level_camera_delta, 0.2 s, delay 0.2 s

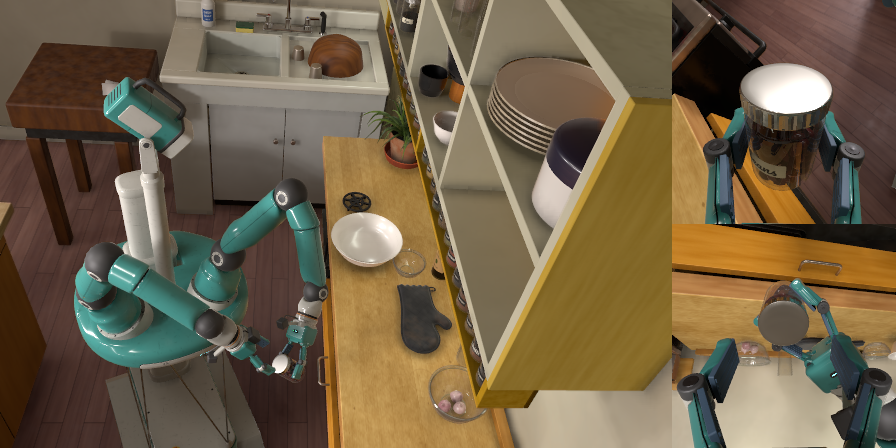R -45 1405 938, 61 78 15, -26 1 97, 78. L 15 1483 949, -26 59 -76, -70 43 58, 53. Camera 1585, 7 69 72, 100 -10 0

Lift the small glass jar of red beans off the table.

R500500499499500500500 L499500499499500499491
